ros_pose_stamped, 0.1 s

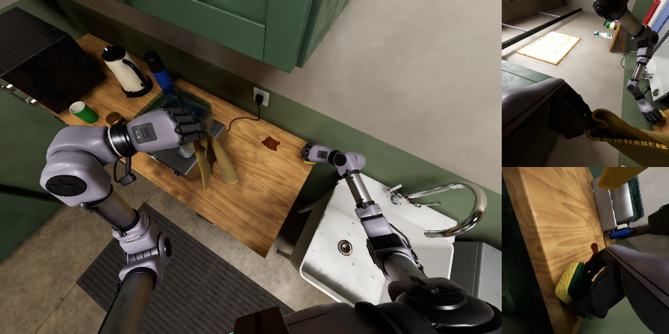R 520 -403 928, 52 -17 -84, 39 92 5, 53, tips 15 12 125, 24 81 126, 5 80 125, -13 77 122, -34 76 109. L 476 52 1358, 45 -66 -60, 36 75 -55, 0, tips 14 -43 122, 21 -56 126, 5 -55 126, -11 -47 122, -28 -49 110. Base. Camera 216 -14 1712, 37 -9 -92, -24 -97 0
right_pose: {position: {x: 0.5200, y: -0.4028, z: 0.9279}, orientation: {x: 0.195, y: 0.938, z: -0.034, w: 0.283}}
right_gripper: {position: 0.0531}
right_thumb: {thumb_x: 0.0148, thumb_y: 0.0123, thumb_z: 0.1248}
right_index: {index_x: 0.0235, index_y: 0.0806, index_z: 0.1256}
right_middle: {middle_x: 0.0050, middle_y: 0.0800, middle_z: 0.1255}
right_ring: {ring_x: -0.0135, ring_y: 0.0770, ring_z: 0.1218}
right_little: {little_x: -0.0341, little_y: 0.0760, little_z: 0.1093}
left_pose: {position: {x: 0.4759, y: 0.0524, z: 1.3581}, orientation: {x: 0.094, y: 0.891, z: -0.341, w: 0.286}}
left_gripper: {position: 0.0000}
left_thumb: {thumb_x: 0.0141, thumb_y: -0.0432, thumb_z: 0.1221}
left_index: {index_x: 0.0212, index_y: -0.0560, index_z: 0.1263}
left_middle: {middle_x: 0.0050, middle_y: -0.0552, middle_z: 0.1260}
left_ring: {ring_x: -0.0107, ring_y: -0.0468, ring_z: 0.1218}
left_little: {little_x: -0.0284, little_y: -0.0485, little_z: 0.1096}
base: {forward: 0.0000, left: 0.0000, turn_left: 0.000}

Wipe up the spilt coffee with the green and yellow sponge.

right_pose: {position: {x: 0.5199, y: -0.4028, z: 0.9278}, orientation: {x: 0.195, y: 0.938, z: -0.034, w: 0.283}}
right_gripper: {position: 0.0376}
right_thumb: {thumb_x: 0.0148, thumb_y: 0.0103, thumb_z: 0.1248}
right_index: {index_x: 0.0235, index_y: 0.0756, index_z: 0.1256}
right_middle: {middle_x: 0.0050, middle_y: 0.0751, middle_z: 0.1255}
right_ring: {ring_x: -0.0136, ring_y: 0.0758, ring_z: 0.1218}
right_little: {little_x: -0.0339, little_y: 0.0755, little_z: 0.1093}
left_pose: {position: {x: 0.4759, y: 0.0524, z: 1.3582}, orientation: {x: 0.094, y: 0.891, z: -0.341, w: 0.286}}
left_thumb: {thumb_x: 0.0222, thumb_y: -0.0831, thumb_z: 0.0948}
left_index: {index_x: 0.0192, index_y: -0.0264, index_z: 0.1109}
left_middle: {middle_x: 0.0050, middle_y: -0.0383, middle_z: 0.1174}
left_ring: {ring_x: -0.0108, ring_y: -0.0468, ring_z: 0.1218}
left_little: {little_x: -0.0286, little_y: -0.0484, little_z: 0.1096}
